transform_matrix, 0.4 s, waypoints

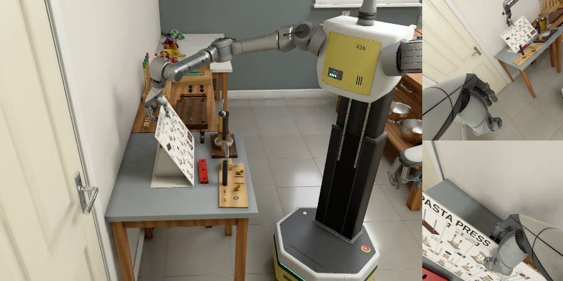R 619 -594 247, -34 27 -90, 67 -60 -44, 32, tips 15 27 134, 26 75 135, 7 75 135, -11 44 69. L 504 421 373, 0 0 -100, -63 78 0, 34, tips 14 -26 134, 25 -75 135, 7 -76 135, -11 -44 71. Base. Camera 1470 653 1007, -58 -63 -51, -73 68 0
right matrix: 0.661 0.668 -0.341 0.619 0.750 -0.602 0.275 -0.594 -0.022 -0.437 -0.899 0.247; gripper: 0.032; thumb: 0.015 0.027 0.134; index: 0.026 0.075 0.135; middle: 0.007 0.075 0.135; ring: -0.011 0.044 0.069
left matrix: -0.778 -0.629 -0.001 0.504 -0.629 0.778 0.000 0.421 0.001 0.001 -1.000 0.373; gripper: 0.034; thumb: 0.014 -0.026 0.134; index: 0.025 -0.075 0.135; middle: 0.007 -0.076 0.135; ring: -0.011 -0.044 0.071
base: 0.000 0.000 0.000

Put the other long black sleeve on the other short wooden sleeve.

right matrix: 0.661 0.668 -0.341 0.622 0.750 -0.602 0.275 -0.596 -0.022 -0.438 -0.899 0.254; gripper: 0.035; thumb: 0.015 0.025 0.134; index: 0.026 0.077 0.135; middle: 0.007 0.076 0.136; ring: -0.011 0.044 0.070
left matrix: -0.778 -0.629 -0.001 0.506 -0.629 0.778 0.001 0.413 0.000 0.002 -1.000 0.372; gripper: 0.035; thumb: 0.015 -0.025 0.134; ring: -0.011 -0.043 0.070
base: 0.000 0.000 0.001
